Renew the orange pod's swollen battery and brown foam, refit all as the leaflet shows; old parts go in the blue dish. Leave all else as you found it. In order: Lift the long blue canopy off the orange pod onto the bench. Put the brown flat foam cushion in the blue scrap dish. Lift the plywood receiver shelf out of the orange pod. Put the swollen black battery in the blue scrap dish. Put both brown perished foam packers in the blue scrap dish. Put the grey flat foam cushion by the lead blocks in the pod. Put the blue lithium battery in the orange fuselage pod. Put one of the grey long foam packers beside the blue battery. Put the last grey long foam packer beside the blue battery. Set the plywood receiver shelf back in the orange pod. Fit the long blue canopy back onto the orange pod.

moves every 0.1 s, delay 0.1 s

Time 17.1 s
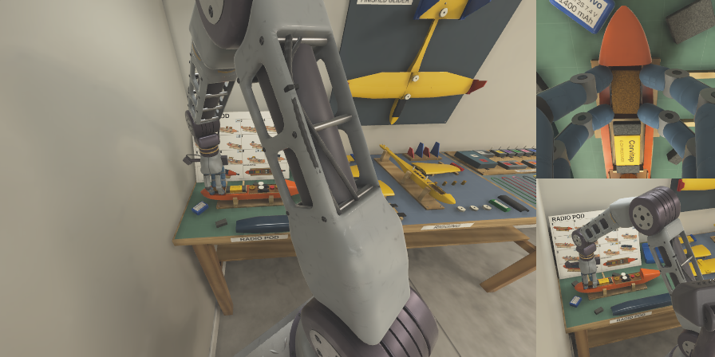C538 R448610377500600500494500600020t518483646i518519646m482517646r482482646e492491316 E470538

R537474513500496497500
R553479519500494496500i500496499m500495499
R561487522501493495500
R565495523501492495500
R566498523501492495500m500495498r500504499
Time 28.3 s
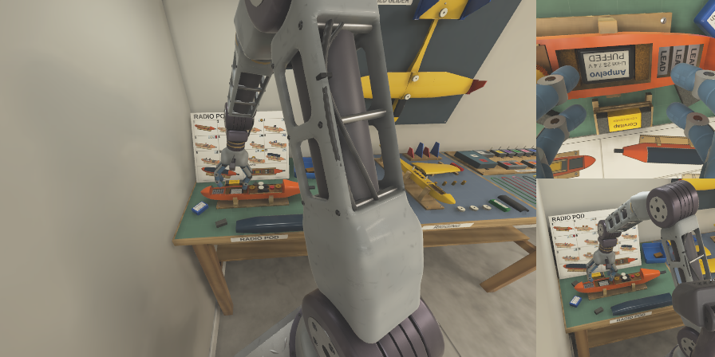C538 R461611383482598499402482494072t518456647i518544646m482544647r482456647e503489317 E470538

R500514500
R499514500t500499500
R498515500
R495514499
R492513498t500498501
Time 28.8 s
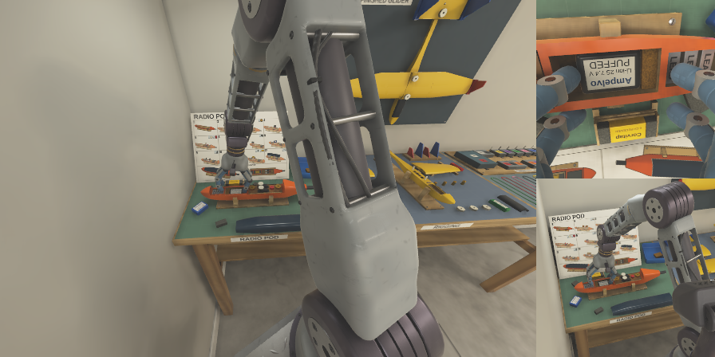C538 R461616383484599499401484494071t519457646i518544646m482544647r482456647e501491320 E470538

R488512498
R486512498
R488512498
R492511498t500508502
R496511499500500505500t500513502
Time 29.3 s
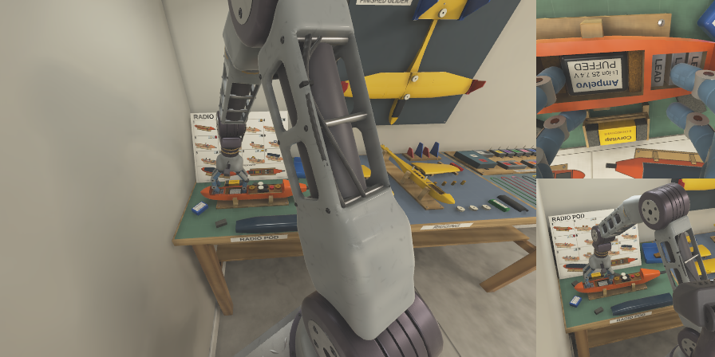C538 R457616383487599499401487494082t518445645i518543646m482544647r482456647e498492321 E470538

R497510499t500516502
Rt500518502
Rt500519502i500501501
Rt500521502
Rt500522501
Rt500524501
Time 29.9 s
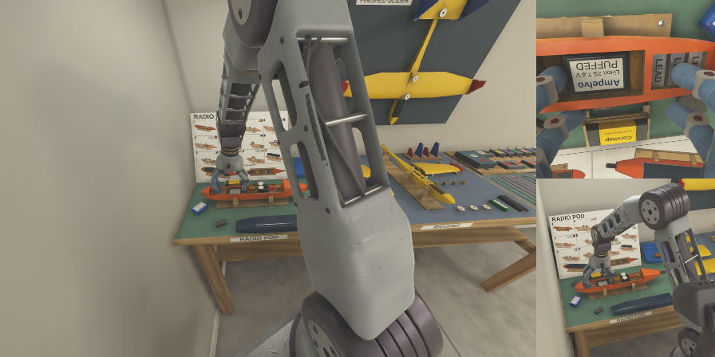C538 R458616383487599498401487494081t519447646i518545647m482544647r482456647e498492321 E470538

Rt500524500
Rt500525500
R494511498t500526499i500499499
R493511498
Rt500526498
hold
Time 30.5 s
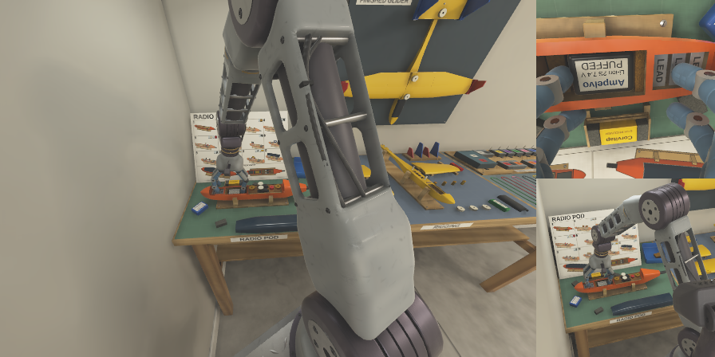C538 R458616383487599498401487493077t519451647i518544646m482544647r482456647e498492321 E470538

Rt500527498
R493510499
Rt500527498i500500501
Rt500528498
Rt499529497
R495507499
R496504499t500530497
R496501499
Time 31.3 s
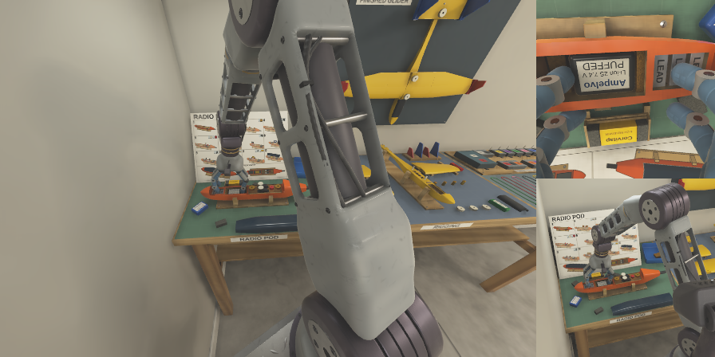C538 R458616383487599498401487493076t518453647i518545647m482544647r482456647e498492321 E470538

R496497499
R495493499
R495490500t500527496
R494489500
R493490500
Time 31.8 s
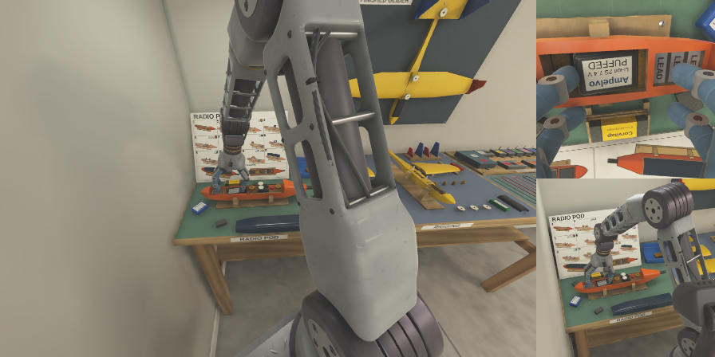C538 R459613382484599498402484493072t518457647i518544647m482544647r482456647e500490319 E470538

R492491499
R492492499t500524496
R490494499t500521496
R489496499t500515497
R487497499t500512498
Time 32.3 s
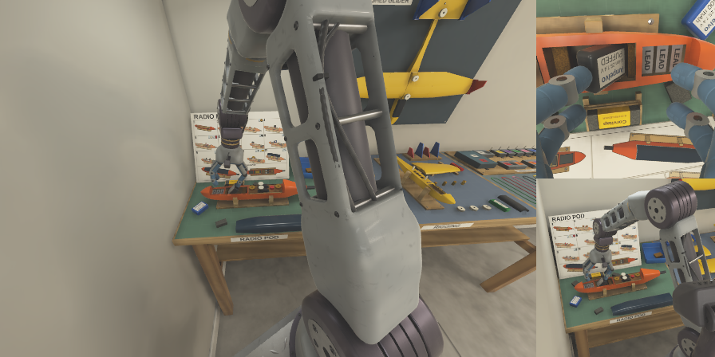C538 R457607382484599499402484493061t518467646i518544647m482544647r482456647e501489316 E470538

R487498499t500508499
R488498499t500500501
R488496499t500492502
R488497499t500485502
R489497499t500501501i500499499m500498500r500502500
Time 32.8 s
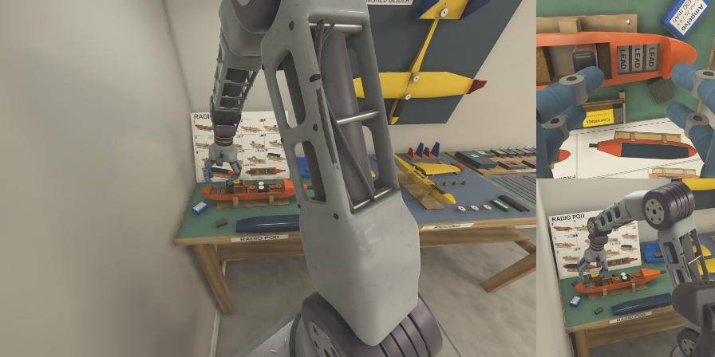C538 R451605382483598499402483494056t518472645i518544647m482544647r482456647e499489316 E470538

R493494500t500504501i500495500m500495500r500506500
R498492500500500499500t500504500i500492500m500491500r500509500
R506495501500500497500t500501500i500490500m500489500r500511500
R513500501501500494500i500489500m500489500r500511500
R518503501501500492500i500497500m500497500r500501500
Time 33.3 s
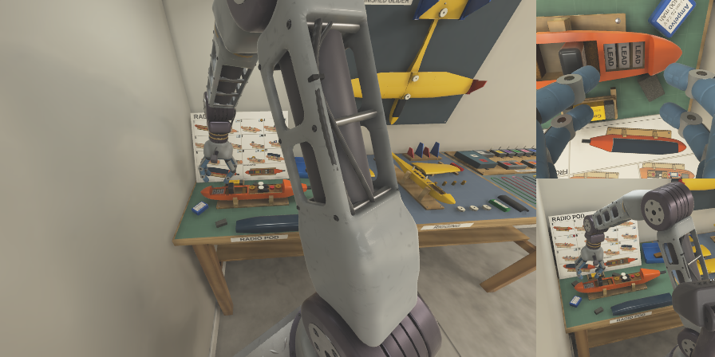C538 R450603382484599499401484494049t518472646i518537647m482536647r482464647e498489315 E470538

R519504501501500491500t500505499i500495499m500495499r500505499
R518504502500500491500t500501500i500498500m500498500r500502500
R515503501500500492500i500495500m500495500r500505500
R509502501t500501500i500496500m500496500r500503500
R503501500501500498500t500506499i500491498m500491498r500508498
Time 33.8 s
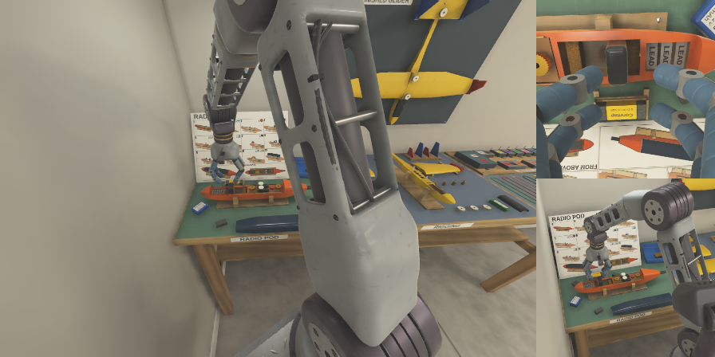C538 R459604382498600500400498494039t518475646i518530647m482529647r482471646e498489315 E470538

Rt500499500i500499500m500499500r500500501
Rr500499501
hold
R500505500
R500511500
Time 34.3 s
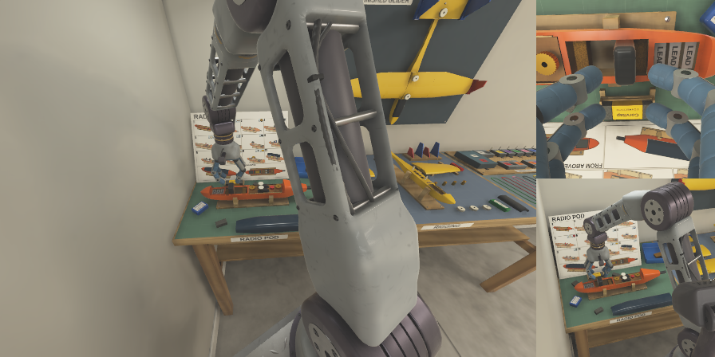C538 R460605382500600500400500494036t518474646i518526646m482526646r482474647e498489315 E470538

R500517500
R500517500
R500513500
R500506500
hold
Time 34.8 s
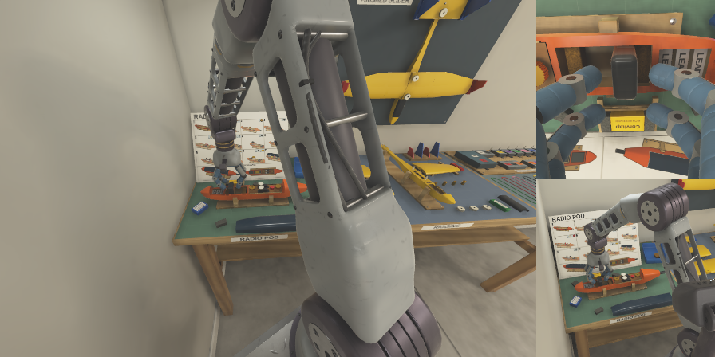C538 R460611382500600500400500494037t518474646i518527647m482526646r482474647e497491318 E470538

Rr500501500
Rt500503501i500496500m500496500r500504500
Rt500506500i500493500m500493500r500508500
Rt500509500i500490500m500490500r500510500
Rt500505500i500490500m500495500r500506500
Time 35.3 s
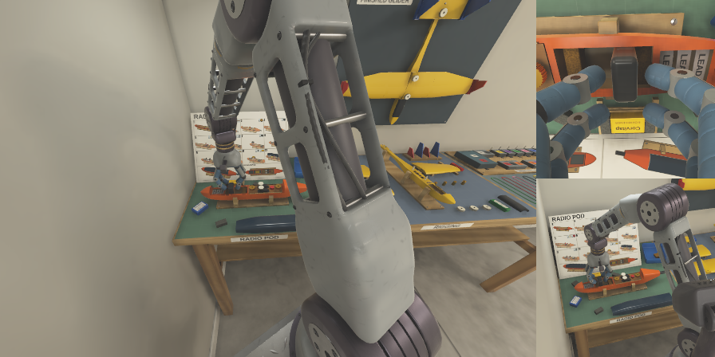C538 R460612382500600500400500494028t518478647i518522647m482521647r482479647e496491318 E470538

Rt500505500i500495500m500495500r500506500
Rt500505500i500496500m500496500
Rt500503499i500496498m500495498r500505498
Rt500505498i500490496m500492497r500509496
Rt500508496i500486494m500489495r500511495
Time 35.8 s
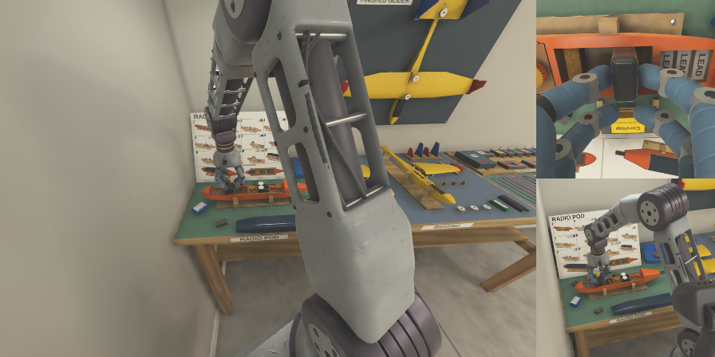C538 R460612382500600500400500494016t518484647i518516647m482513646r482488646e496491318 E470538

hold
Rt500509497i500487495m500494498r500506498
hold
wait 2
R502496500
R503492500
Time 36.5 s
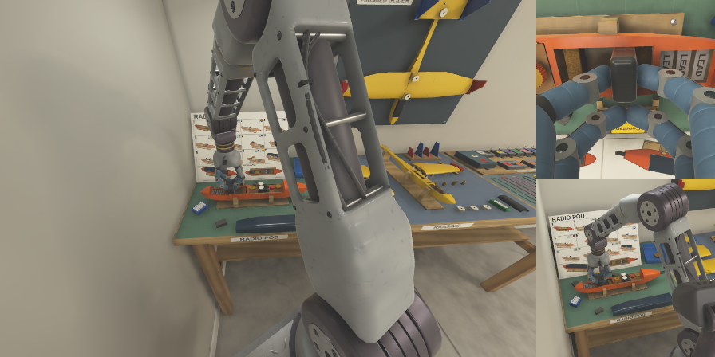C538 R460612382500600500400500494014t518484646i518514646m482507643r482494643e497491318 E470538

R503487500
R501483500
R503478501499501500500
R507475503499504501500
R523475510500512504500
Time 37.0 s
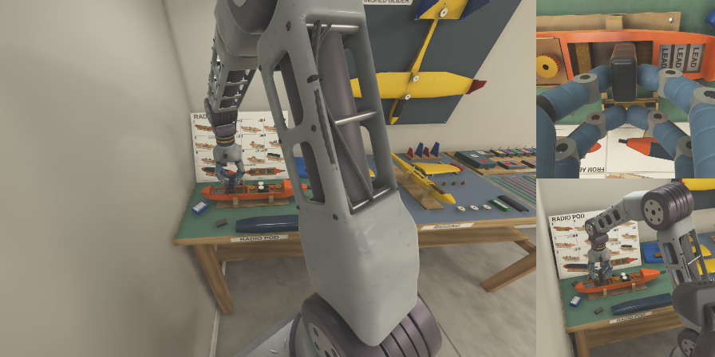C538 R461605383500600500400500494014t518484646i518515646m482507643r482494643e499489315 E470538

R540476516501521508500
R553483522501528510500
R557490524502531511500
R559497525503532510500
R560499524505532510500
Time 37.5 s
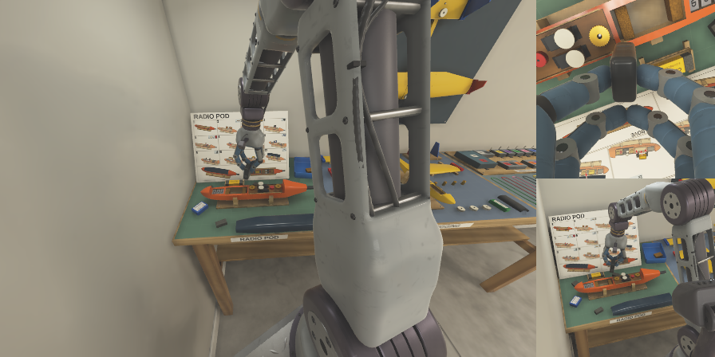C538 R480595391487599504406487530014t518484646i518515646m482507643r482494643e512484312 E470538

R560500524506532509500
R560500523507532509500
R558501524508532508500
R557502525509531506500
R554505529509530505500
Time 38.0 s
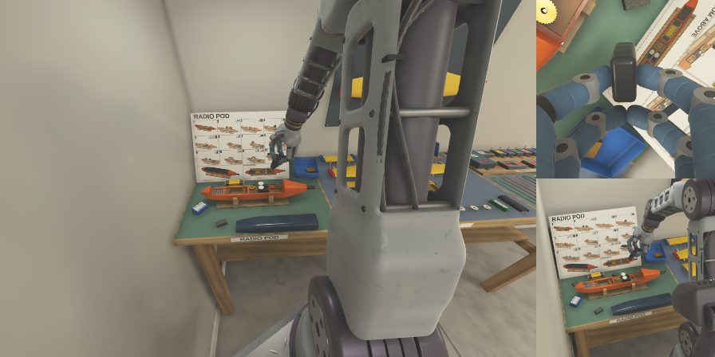C538 R512595405479594527444466575014t518484646i518514646m482507643r482494643e526483310 E470538

R551509533509528504500
R546513538508524503500
R540518542507520502500
R532523546506514501500
R523525546504510500500
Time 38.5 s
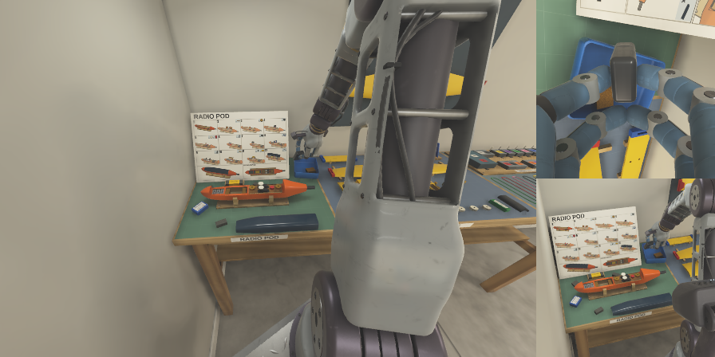C538 R535600421488589545479453586014t518484647i518514646m482507643r482494643e532487319 E470538

R514522539
R507517529501502499500t500510496
R502509515
hold
hold
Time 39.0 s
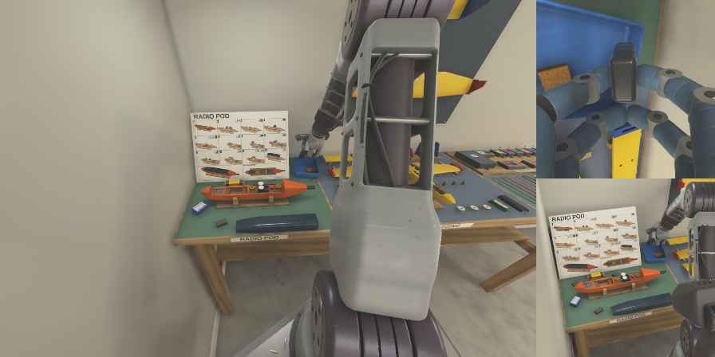C538 R543609437493587549487451586014t518484646i518514646m482507643r482494643e536497333 E470538

hold
R500500500
hold
R500505500
R500514500
R500522500
R500523500501500501500
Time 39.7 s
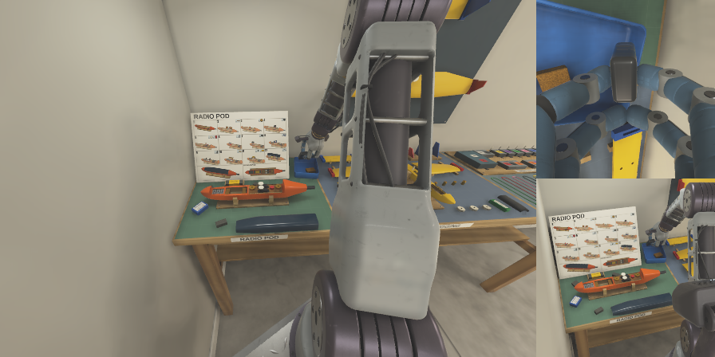C538 R542612438493587549487450586014t518484646i518515646m482507643r482494643e536498335 E470538

R500518500
R500509500
hold
hold
R500500500
